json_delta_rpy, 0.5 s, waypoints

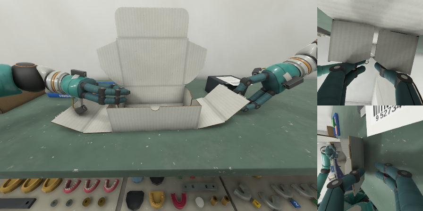R 495 -244 908, -2 78 -63, 9 -62 -78, 23, tips 0 -20 145, 12 20 146, -12 19 147. L 482 105 938, 5 -98 -21, 99 7 -13, 19, tips 0 19 145, 12 -18 146, -12 -18 147. Base. Head 0 30. Camera 198 0 1062, 87 0 -50, 0 -100 0

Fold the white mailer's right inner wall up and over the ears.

{"right": {"position": {"x": 0.8, "y": 53.7, "z": 24.2}, "rotation": {"roll": 9.0, "pitch": -6.6, "yaw": 0.1}, "grip": 0.32, "thumb": {"thumb_x": 0.0, "thumb_y": -11.3, "thumb_z": -0.2}, "index": {"index_x": 0.0, "index_y": 7.9, "index_z": 0.0}, "middle": {"middle_x": 0.0, "middle_y": 8.0, "middle_z": 0.0}}, "left": {"position": {"x": 0.9, "y": 1.2, "z": -6.8}, "rotation": {"roll": -0.1, "pitch": 0.6, "yaw": 0.0}, "grip": 0.17, "thumb": {"thumb_x": 0.0, "thumb_y": 2.9, "thumb_z": 0.6}, "index": {"index_x": 0.0, "index_y": 1.3, "index_z": 0.4}, "middle": {"middle_x": 0.0, "middle_y": -0.1, "middle_z": 0.3}}}
